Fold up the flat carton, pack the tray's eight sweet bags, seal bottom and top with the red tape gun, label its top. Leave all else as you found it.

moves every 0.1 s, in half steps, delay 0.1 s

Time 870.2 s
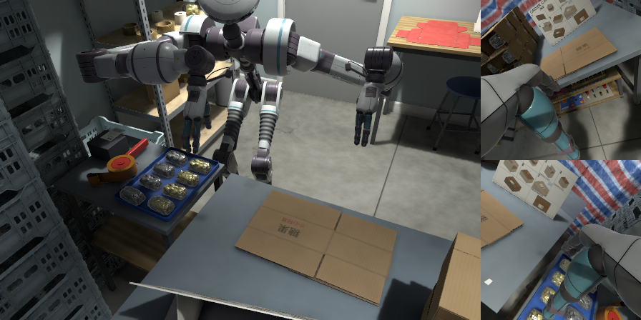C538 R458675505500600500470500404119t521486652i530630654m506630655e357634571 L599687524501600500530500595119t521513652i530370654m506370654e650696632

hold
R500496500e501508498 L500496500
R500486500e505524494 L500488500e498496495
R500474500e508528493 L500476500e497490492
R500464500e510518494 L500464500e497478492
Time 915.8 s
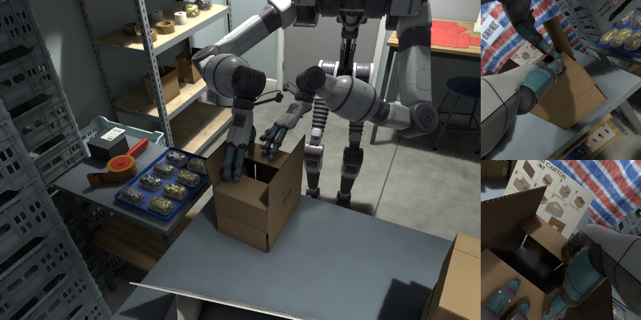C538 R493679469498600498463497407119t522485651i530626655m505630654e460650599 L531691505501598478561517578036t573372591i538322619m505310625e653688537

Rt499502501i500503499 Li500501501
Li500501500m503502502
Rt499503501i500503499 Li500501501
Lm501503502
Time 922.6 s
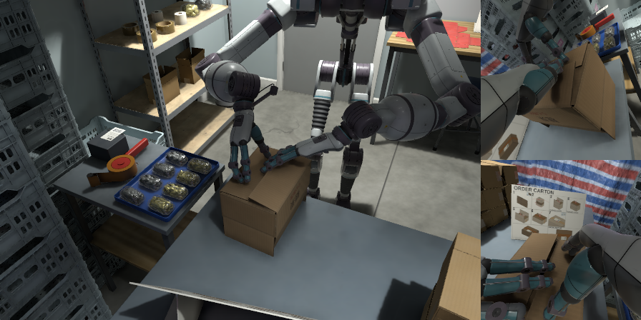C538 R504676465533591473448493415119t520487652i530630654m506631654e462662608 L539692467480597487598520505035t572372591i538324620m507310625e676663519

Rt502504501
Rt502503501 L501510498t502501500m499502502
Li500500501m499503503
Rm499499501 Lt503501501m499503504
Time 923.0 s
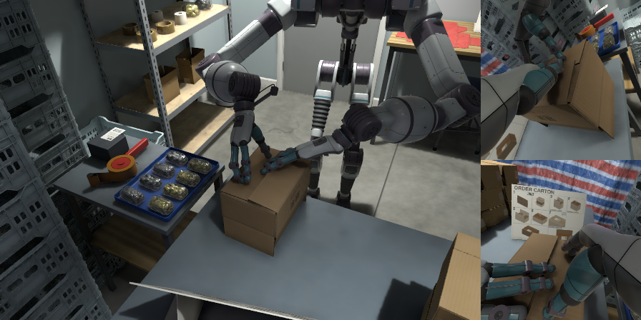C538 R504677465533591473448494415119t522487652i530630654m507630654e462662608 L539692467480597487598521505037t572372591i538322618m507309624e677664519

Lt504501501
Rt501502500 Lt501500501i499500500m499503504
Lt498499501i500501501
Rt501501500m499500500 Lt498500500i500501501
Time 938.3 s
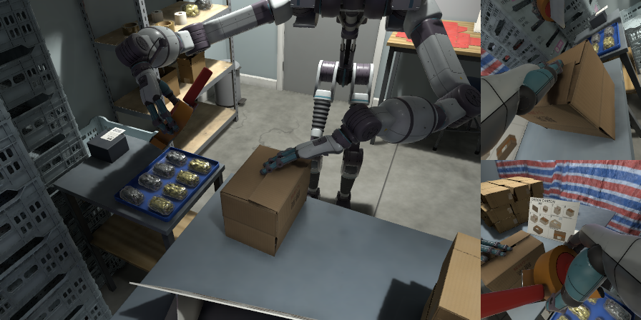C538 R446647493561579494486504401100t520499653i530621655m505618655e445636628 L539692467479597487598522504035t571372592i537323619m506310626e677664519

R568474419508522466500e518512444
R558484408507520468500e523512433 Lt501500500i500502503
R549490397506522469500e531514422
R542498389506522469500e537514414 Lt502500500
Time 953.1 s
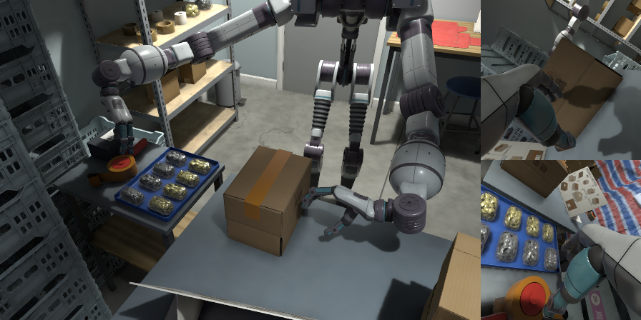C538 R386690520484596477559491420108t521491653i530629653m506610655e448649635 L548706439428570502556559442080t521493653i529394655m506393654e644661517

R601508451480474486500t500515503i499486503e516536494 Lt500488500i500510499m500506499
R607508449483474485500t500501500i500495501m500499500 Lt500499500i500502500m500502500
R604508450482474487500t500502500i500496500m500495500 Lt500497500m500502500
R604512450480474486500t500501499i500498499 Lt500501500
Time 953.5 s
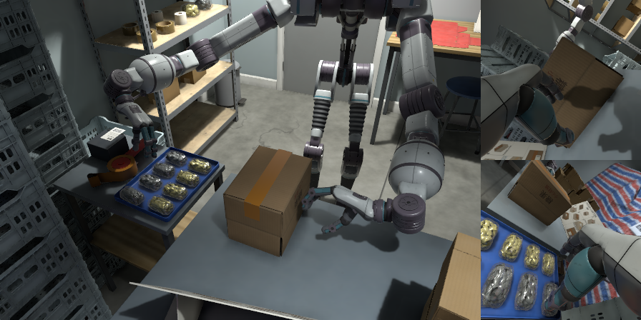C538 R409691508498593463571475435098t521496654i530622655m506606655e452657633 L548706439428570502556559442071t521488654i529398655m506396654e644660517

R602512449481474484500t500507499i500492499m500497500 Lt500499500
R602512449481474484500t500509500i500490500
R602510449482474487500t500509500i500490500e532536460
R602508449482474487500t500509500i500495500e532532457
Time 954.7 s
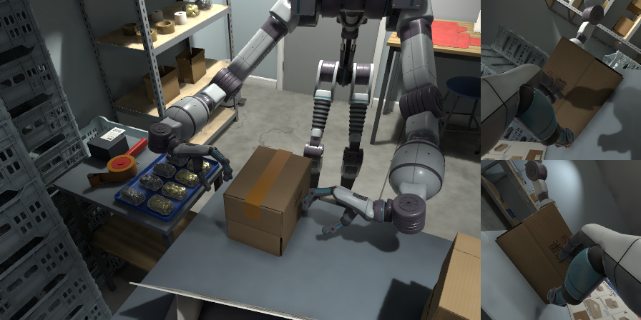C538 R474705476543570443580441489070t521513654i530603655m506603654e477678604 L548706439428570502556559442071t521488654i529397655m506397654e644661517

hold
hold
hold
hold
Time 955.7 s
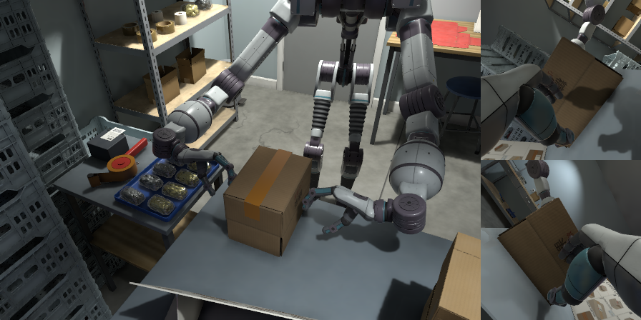C538 R474705475543570443580441488070t521513654i530603655m506603654e477679604 L548706439428570502556559442071t521488654i529397655m506397654e644660517

R521500493 L485500513
R542500487 L471500524
R540500486 L472500522e509518509
R524500492 L481498511
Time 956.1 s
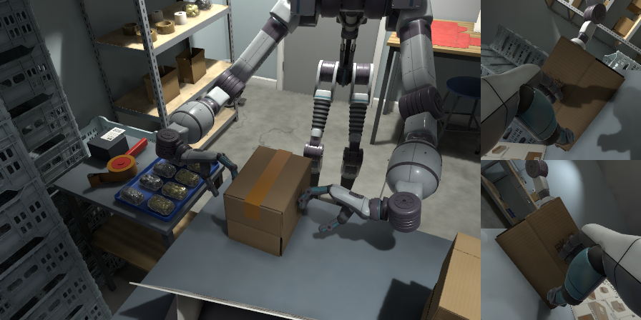C538 R480705473543570443580441488069t521513654i530603655m506602654e479681604 L544706442429570502556559442070t521488654i529397655m506397654e645663518

R514504494
Rm500507501 L488504506m500495501
Rm500508502 Lm500493502
Ri500502500m500509502 Lm500491502
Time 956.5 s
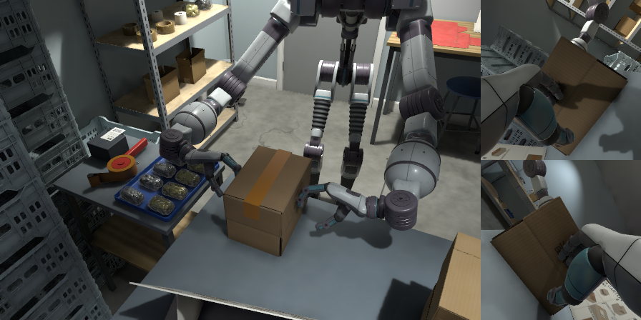C538 R481705473544569443579440489066t521513654i530602655m506597654e479681604 L544705442428569502555560442067t521488654i529397655m506402653e645664518

R508500497m500510501 L491500505i501499500m500490502
R510478503506498501500m500511501 L493478514503498495500m500490501
R512456508512496497500m500512501 L496454522511498492500m500489501
R515452514522494486500m500513501 L498448528526500492500m500488501
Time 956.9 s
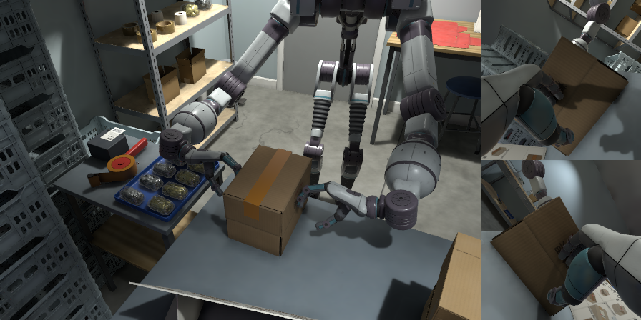C538 R481702474546570445578439488067t521513654i530602655m506598654e478680604 L544702444429570503557561445068t521487654i530397655m506402654e650666519

R515464516533494474500m500513501 L496462531539502492500m500487501
R512476517538496467500i501502500m500513501 L492474531548504492500i500499500m500486501
R513478515539496465500m500512500 L491476529552504494500m500487500e484492497
R515478519539498465500e499496497 L493476532552502494500m500488500e495500502
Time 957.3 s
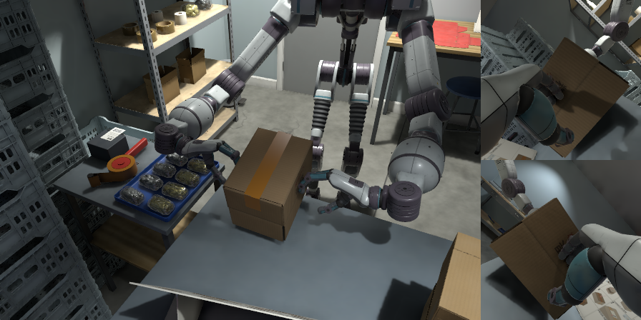C538 R483694479562569462564428475070t521513654i530603655m506604655e478678602 L545694450432569525560572465069t521487654i530398655m506398655e650665519

R518476522539498465500m499509500e499502506 L496474536553500492500i499498500
R517476524539500465500e500510513 L496474536552498494500m499490500
R516480521539502465500i500503500e504516520 L495478533550498493500
R514486518542502467500e501514521 L491484529552498489500i500496501
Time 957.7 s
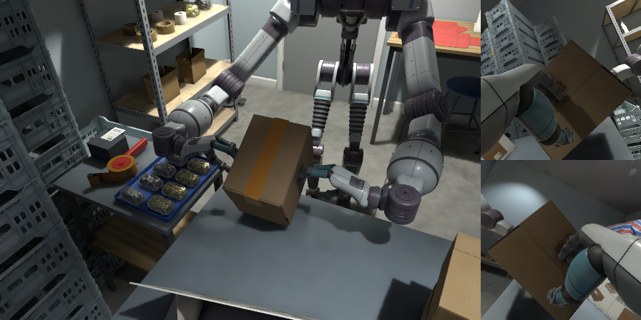C538 R486688485580557480543423454070t521513654i530602655m506605654e477680605 L547688457434557549563577496070t521487654i529399654m506395654e653670521

R511492514543502470500i500504500m499507501e499510520 L491492524551496487500i500496500m500492501
R510498511544502472500m499506501e499512521 L489496523550496484500i501495500
R511496510544502472500e496510522 L490494522550496484500m500494502
R511496510546502473500i500505500 L488494521550494484500
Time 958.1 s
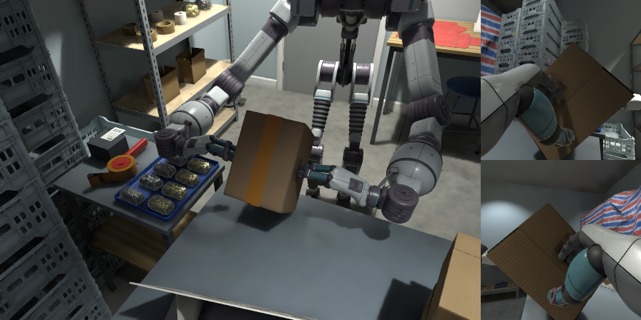C538 R486685489591541493524434429070t521513654i530602654m505605654e477682610 L546685462437541566570566526071t521487654i529399654m506394654e658675525

R511494510546504473500m500505502 L488494521548494483500i501494501m500495502
R509494509545504475500 L488490521548494483500i501494500
R509494509545504475500m500504502 L487490523550494484500i501493500m499495501
R512490508547504476500 L488490521548494483500m499496501e539510512
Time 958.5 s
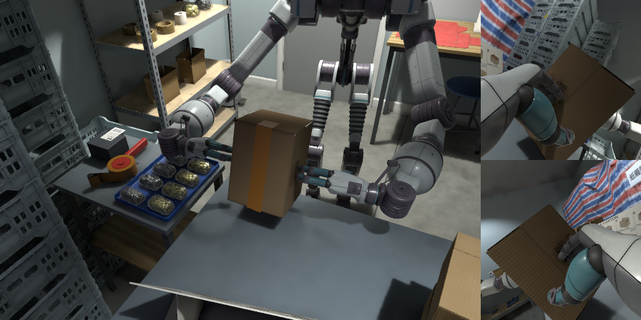C538 R486682492597522500509458410070t521513654i530603654m505605655e475683618 L546683465436523574575542551071t521487654i530398655m506394655e665680529

R510490507547504476500i501505500 L486490520549494481500e543504507
R511488505546504478500m501505501 L485486517547494480500m499496501e543498503
R511490505548504479500 L485488517547494480500m499497501e544494501
R509486504548504479500i500505501 L485486517548494479500i500494501
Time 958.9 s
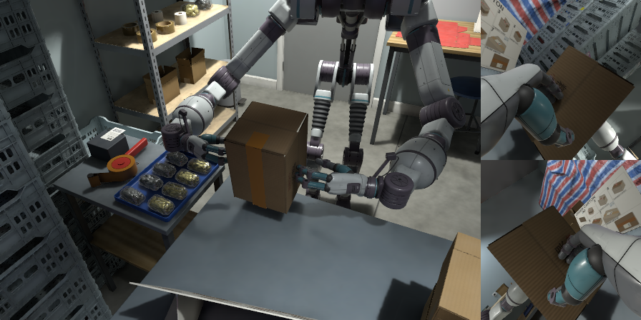C538 R486679493600504499499491400070t521513654i530603654m506604655e470682627 L545680468433504574574510566071t521487654i530397654m506395655e676680530

R508488502547506480500m500505501e467470535 L482488518548494479500
R506496496547506480500e467466526 L479494512546494478500m499498500
R504508491549504481500m500504501 L477504507546494478500i501494500
R502522483549504481500i500505500 L472520498546494478500m500499500
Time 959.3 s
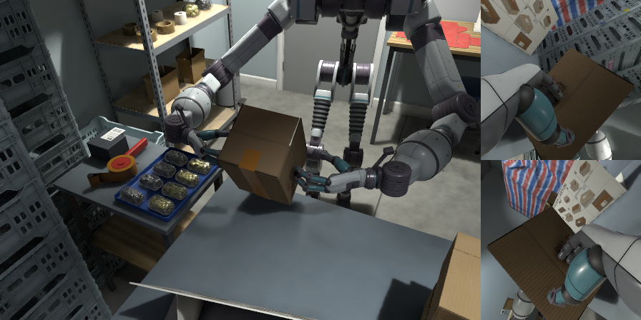C538 R485677493599490491494527404070t521513654i530603655m506605655e463675634 L543677469427490568567473569072t521487654i529397655m505394655e685675528

R500530478548504483500i500505500 L470530492545494475500m500501500
R497536474550504484500m500503500 L468532489545496475500
R498536472549504486500 L466532488545496475500e482454465
R496536471549502486500m500502500 L466534488543496474500m500501500e473452463
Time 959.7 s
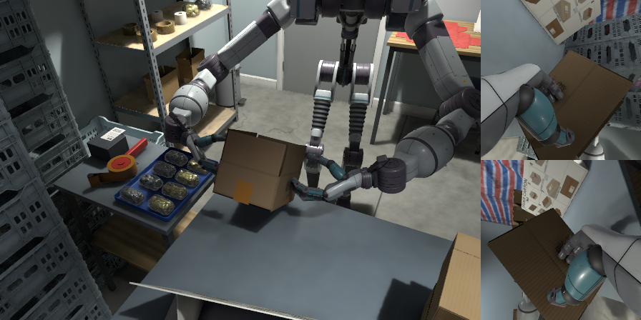C538 R482683488596482480495560421072t521513654i530605655m506605655e459669632 L539684464420482557554440558072t521487654i530396655m506395655e685667523

R497536470549502486500i500503500 L467534486543498474500e465454466
R500538471546500487500i500502500m500501500 L468536487541498475500m500502501
R503540475541498489500m500500499 L471536491537500478500i500497500
R505538480536498490500i500501500m500499500 L476534495532502484500i500498500
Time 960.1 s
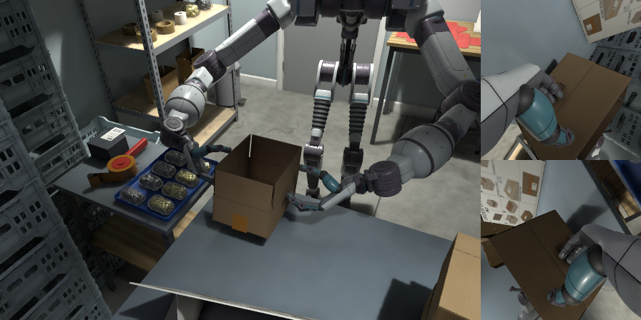C538 R479692482593482470499585447072t521513654i530606655m506606655e458664624 L534693460413482547537415538072t521487654i530394655m506396654e679659517

R509534486528498492500i500501500 L480532499526502488500i500499500
R512522493516496494500i500501500m500498500 L485520504514502494500i501500500
Ri500501500 Li500499500m500499500
Li500499500
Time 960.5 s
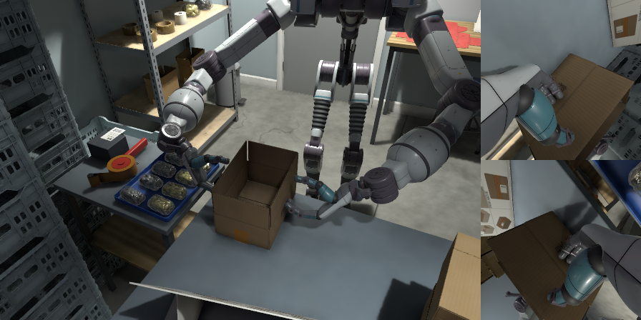C538 R478698480593484466502593462071t521513654i530605654m506604654e458663620 L533699458411484543529408525070t521487654i530395655m505398655e675658515

Ri499500500 Li500499500m501499500
L488496507m501499500
R513496502 L489494510503504504500i499500500
R514492507i500501501 L490492515i499500500m501498501
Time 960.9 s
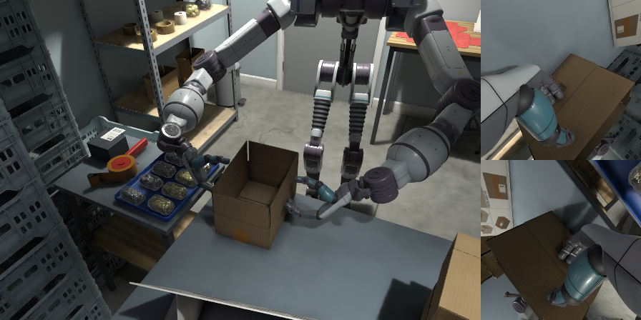C538 R478698480593484466502593462070t521513654i530603654m506603654e458663620 L533699458411484543529408525071t521487654i530395654m506398654e675657515

R516496512498500495500e494498517 L491494518501504503500m500498501
R519502516e495502520 L493500519501506503500i500501500
hold
R513502500499498497500
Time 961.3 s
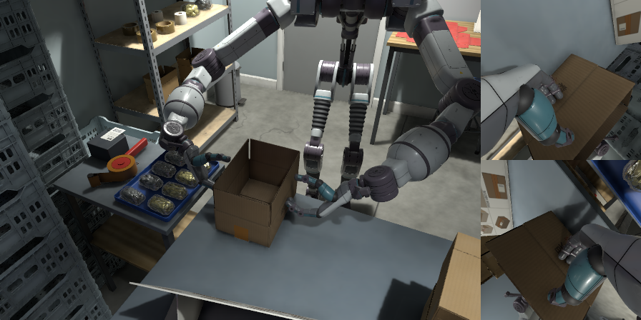C538 R479698483592483465502592462069t521513654i530602655m506603654e457662624 L533698460412484545529407524070t521487654i529396654m506398654e676657515

Lm500497501
Ri500503500
R512498499
R497496505i500503500 L504494502
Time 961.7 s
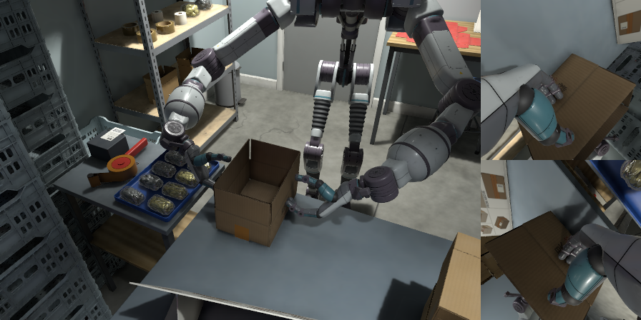C538 R479698483592484464502593462070t521513654i530602655m506603654e456663625 L533699460412484545529407524070t521487654i530396654m506398654e676657515

R475494515497496496500 L524492492499504506500i501501501m500496501
R453470524483496498500 L549468481489504514500m500499500e533504509
R441438534466494501500i500499500 L565436480474506525500m500501499e553508514
R450428534448490506500i500498500 L560426487459510536500e541524522
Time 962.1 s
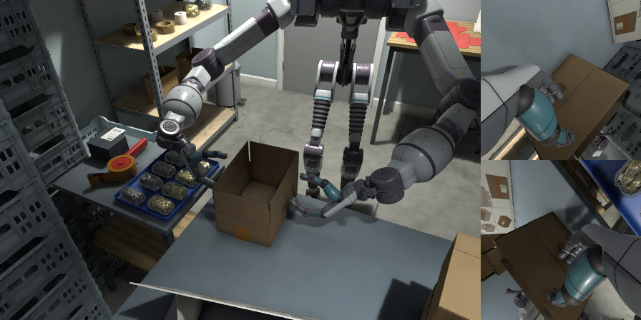C538 R472693487593480468503589454071t521513654i530605655m506603654e455662628 L540693458415481548536411528071t521487654i530397655m506395655e683658517

R468444529434484513500 L544446497446516543500i499500500m500502500e511544528
R477460520427482514500 L529460499439518544500e485552526
R481470513427484514500 L521470497438516546500e467548522
R482474509427484518500 L519474493437518543500
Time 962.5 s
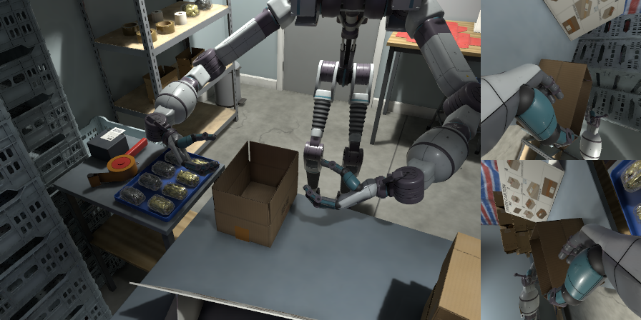C538 R466681494597480489503557418070t521513654i530603655m506603654e459667626 L550681458427481566563444553070t521487654i530397655m506397655e682667522

R485478508427480523500 L515480496435520538500
R488484506430480526500 L512486494433520534500
R489492499432480527500 L508494493432520531500
R487496498432480530500e517472417 L507494495432520531500e433476479
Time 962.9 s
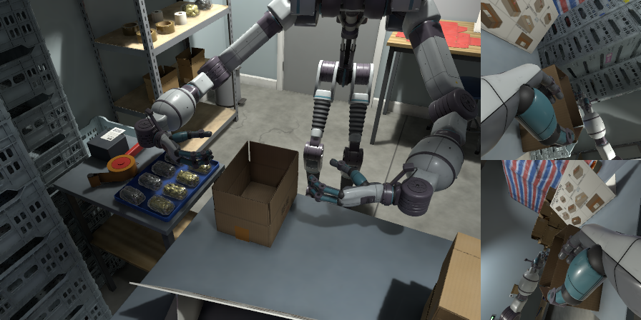C538 R463678497600498509509509401070t521513654i530603655m506603654e465668612 L554678457441499581581494559070t521487654i530397655m506397655e669669521

R487496500432480530500e511460421 L507496499430520531500e442470477
R486496506452488530500e499470464 L514500513439510515500
R489498510481502531500 L521510535456496494500
R489496513498512532500 L529516550465488485500
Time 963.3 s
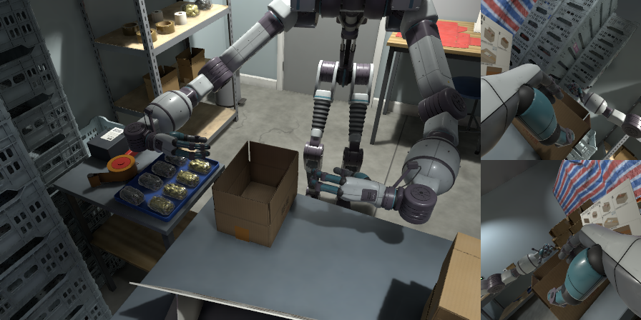C538 R459679497596525514521473406070t521513654i530603655m506603654e464663606 L557680458447529579584531545070t521487654i530397655m506397655e671667520

R489496513502516532500 L530516559464484483500
R482500514510522536500 L531522564462480477500
R480506515515530538500 L532528571461476475500e642488542
R481504515515532538500 L531528575463476476500e632470539
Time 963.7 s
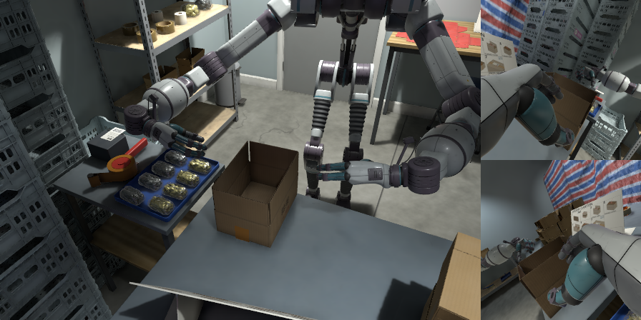C538 R455680500587549503514482403070t521513654i530603655m506603654e456661624 L563685470444558560583531547070t521487654i529397655m506397655e699668528

R486504515512528535500 L529524569466478479500
R485504513511524532500 L526522561467480480500
R486508511512524530500 L523526558470482479500e580442514
R487506509511524528500 L522522555471484482500e566442510
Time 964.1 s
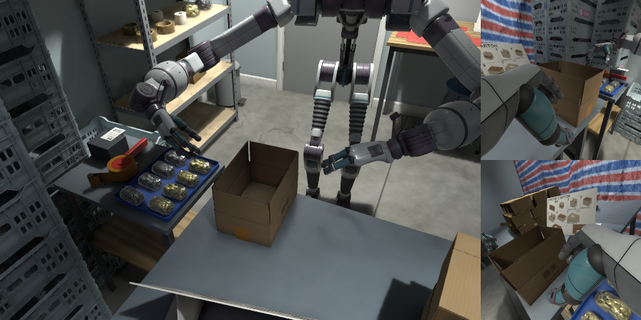C538 R451682503571570494497494400070t521513654i530603655m506603654e449653639 L570692483448579533579531553070t521487654i529397655m506397655e720658534

R489504510509520527500 L521518552475486483500e549464514
R489504508510518525500 L519520549476486484500e533500525
R489504508510518525500 L518520546476486484500e522534537
R490506506508518524500 L517522544476486484500e514552545
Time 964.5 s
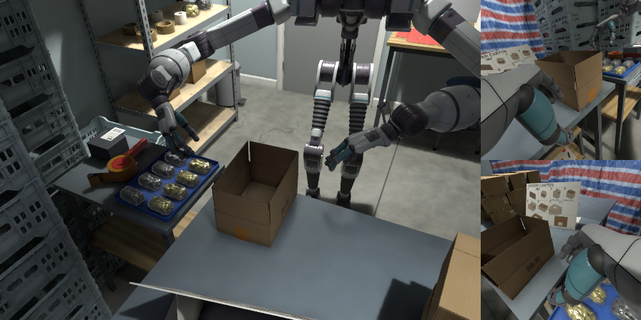C538 R448683504555583491482500402070t521513654i530603655m506603654e445645647 L575697494456589511577532556070t521487654i529397655m506397655e728657539

R489504508509520527500 L519524549473486483500
R489506510514524531500e485452517 L521528559468482478500
R488508512515524534500e487456509 L524532565467480477500
R486508511513526537500 L523528558467480480500
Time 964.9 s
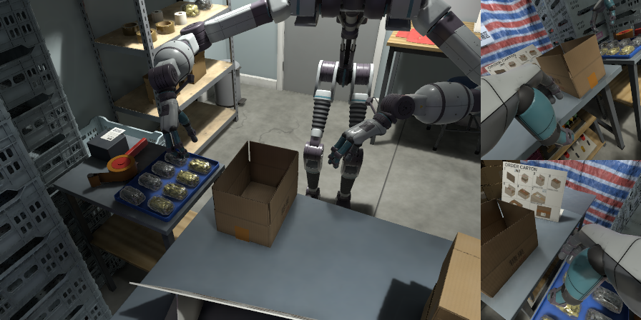C538 R444685506535593491466504406070t521513654i530603655m506603654e442636651 L579702504468594487574534558070t521487654i529397655m506397655e730669550

R481514511517532544500 L513516533480488486500
R479514512521536548500 L502506510
R487508505514524536500
hold
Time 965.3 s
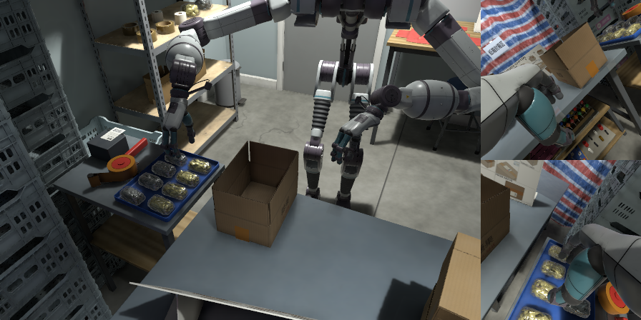C538 R439688509504600499445501417070t521513654i530603655m506603654e442636648 L582704510476593473572536559070t521487654i529397655m506397655e729674554

R499500502503502504500
R499500502
L502500501
hold
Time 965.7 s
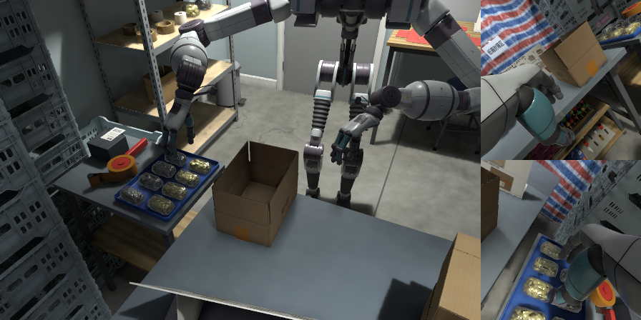C538 R439688509500600500443500418070t521513654i530603655m506603654e442637647 L582705510476593473573535559070t521487654i529397655m506397655e729674554

Lt516492501i501489499m500496501
Lt550466494i503467494m500474502
Lt567437475i505445481m500444493
Lt550417453i506445471m500435482
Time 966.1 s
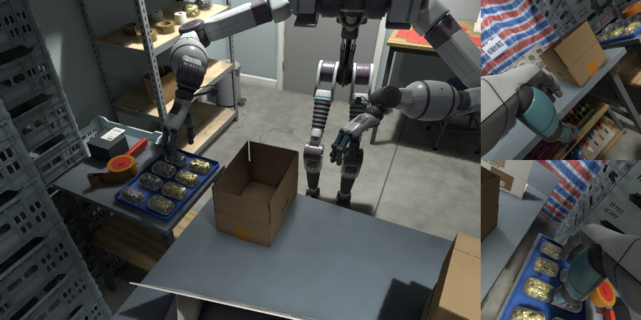C538 R439688509500600500443500418070t521513654i530603655m506603654e442637647 L583705510476593473573535559072t556469653i531374652m506380657e729674554

Lt500415444m501444471
Lt481443460i503484486
Lt483474481i502491491m500486487
Lt492492493i501494494m500495495
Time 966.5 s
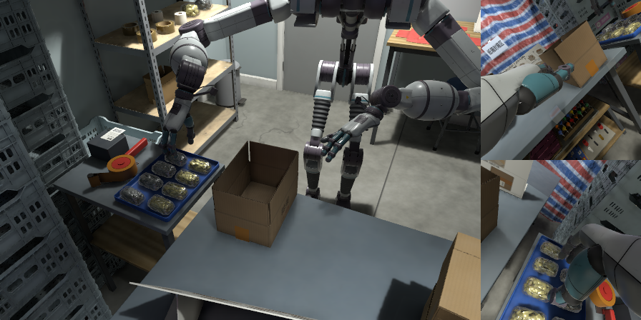C538 R439688509500600500443500418070t521513654i530603655m506603654e442637647 L583705510476594473573535559035t578376594i537328625m506314629e729674554

R500504500i500499500m500499500 Lt496498500
R498538504500498500500t500504500i500495500m500495500 Lt497499500m500499499
R496580505500496500500
R493600505498496499500t500504500i500496500m500495500
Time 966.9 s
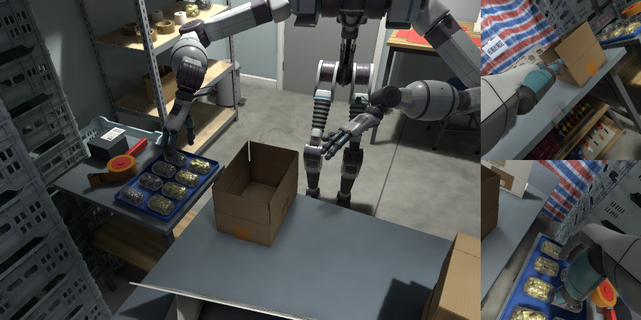C538 R438693510500600500444500417066t522515654i530600655m506601654e443639647 L583705510476593473573535559035t573372592i538323620m506311626e729674554

R493600505497496501500t500500499i500499500m500499500
R496586505t500505500i500496500m500498500
R498572504t500501500i500499500m500499500e507518499 L500500500
R501548503t500504500i500497500m500498500
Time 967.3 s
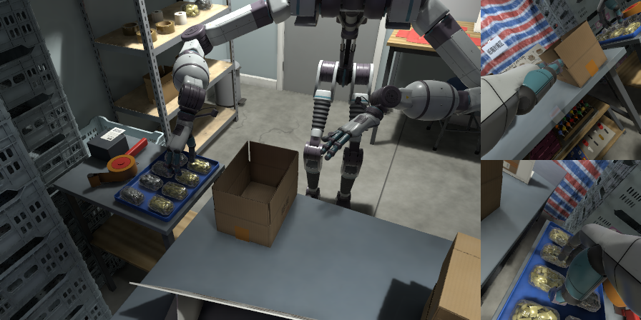C538 R437714511500600500446500416058t522518653i530597655m506598654e445645648 L582705510477594473573535559035t572372592i538323620m506311626e729674554

R501530503500500500500t500499500i500501500m500501500
R502522501m500501500
R500522500t500501500i500498500m500499500
R500516500t500505500i500494500m500495500
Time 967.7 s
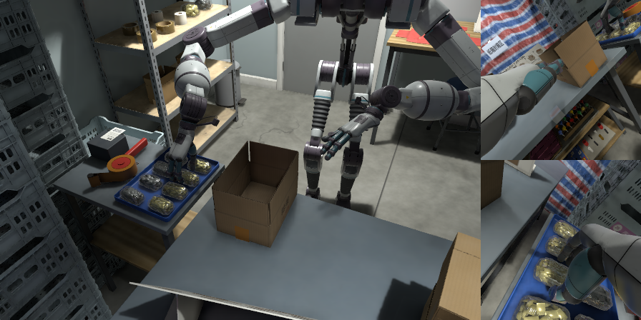C538 R438721511500600500446500416058t522519653i530597655m506597654e446647648 L583705510477594473573535559035t572372592i538323620m506311626e729674554

Rt500509500i500491500m500491500
Rt500511500i500495500m500489500
Rt499500500i500499500m500501500
Rt500505499i500497499m500501499
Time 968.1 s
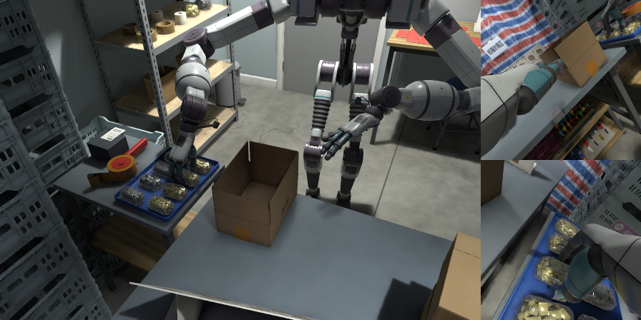C538 R438722511500600500446500416048t522523654i530591655m506591655e446647648 L582705510476594473573535559035t572372592i538323620m506311626e729674554

Rt500510498i500493499m500499499
Rt501514497i500491498m500496499
hold
Rt501514498i500489498m500494499
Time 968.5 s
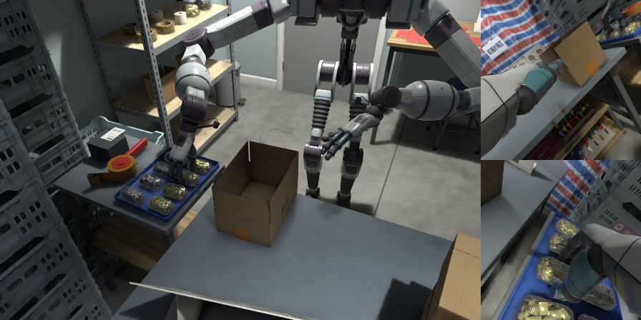C538 R438722511500600500446500416045t522526653i530590655m506592654e446647648 L582705510477594473573535559035t572372592i538323620m506311626e729674554

R500496500
R500474500
R500444500
R499412502
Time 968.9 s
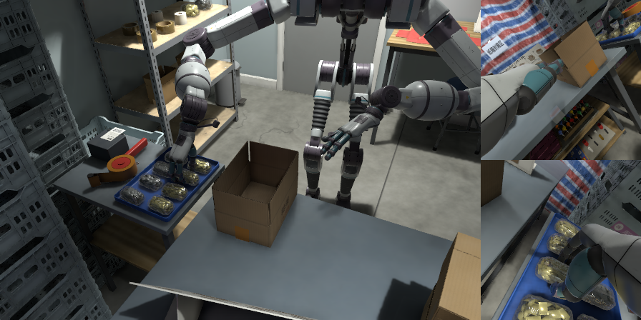C538 R438719511500600500446500416041t522527653i530588654m506589654e445645648 L582705510477594473573535559035t572372592i538323620m506311626e729674554

R500390500
R503382499
R503384499t501513497i500490498m500495499e487458498
R511394492
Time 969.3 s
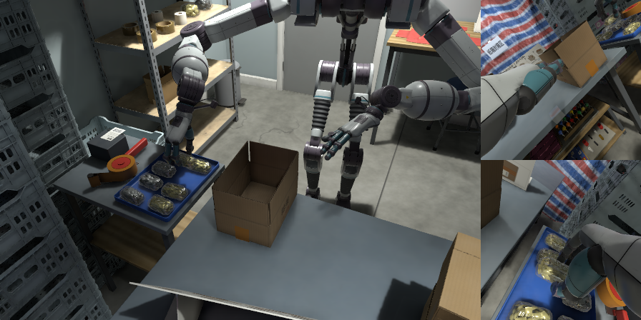C538 R438695511500600499446499416040t522528653i530587654m506589654e442637650 L583705510476593473573535559035t572372592i538323620m506311626e729674554

R519404483
R534422472500498500500
R542434463496496503500
R559452451494494504500
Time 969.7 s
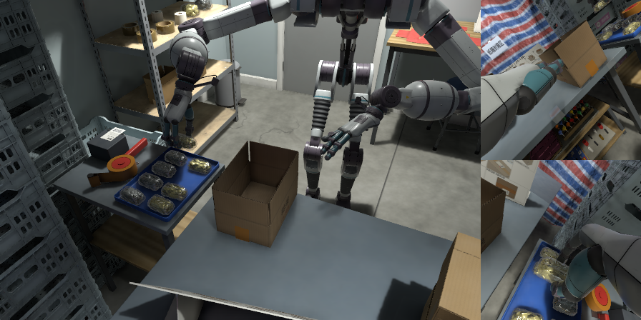C538 R443675506499600498446498416039t522528653i530586654m506588654e442636643 L582705510477594473573535559035t572372592i538323620m506311626e729674554

R571464441491494505500
R581478433491492505500e518524431
R587486426491492505500e521526424
R587488424491494505500e528530418
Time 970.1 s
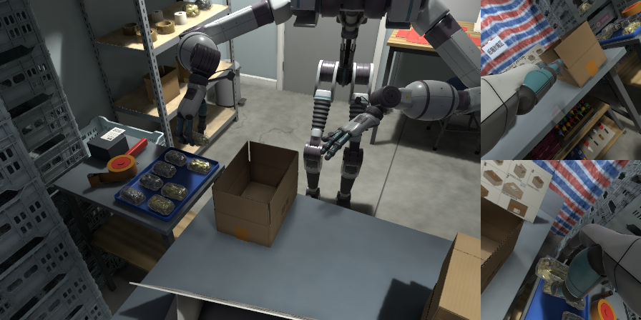C538 R459668493496600492451491413039t522528653i530586654m506588654e446641628 L582705510477594473573535559035t572372592i538323620m506311626e729674554

R589490425491494505500e534530416
R589486425491492505500e535524417
R589490425491492505500e539522419
R587488424491494505500
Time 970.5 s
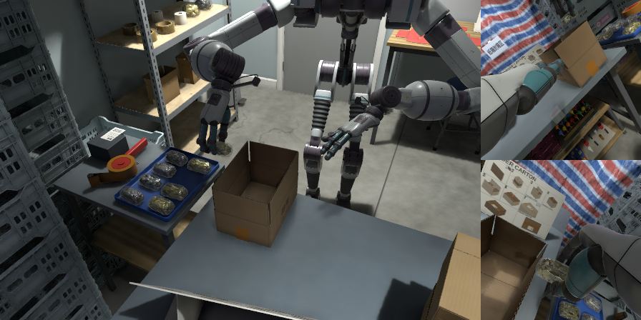C538 R478666476493599486456485411039t522528653i530586654m506588654e454647610 L582705510477594473573535559035t572372592i538323620m506311626e729674554

R583488429491494505500
R557494456
R520496485497498501500
hold
